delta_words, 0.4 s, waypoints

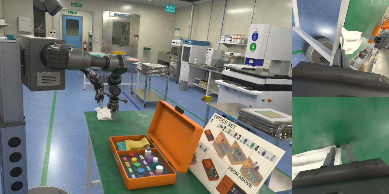R -188 592 1632, 0 100 0, 32 0 -95, 33. L -311 579 1836, 24 64 -73, 21 -77 -61, 3. Base. Camera 607, 2 25 97, 100 -9 0

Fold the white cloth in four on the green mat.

R up 24 near 2 tipaway 0 L right 3 up 11 near 10 tipaway 5 tipleft 2 close 3 B500500500
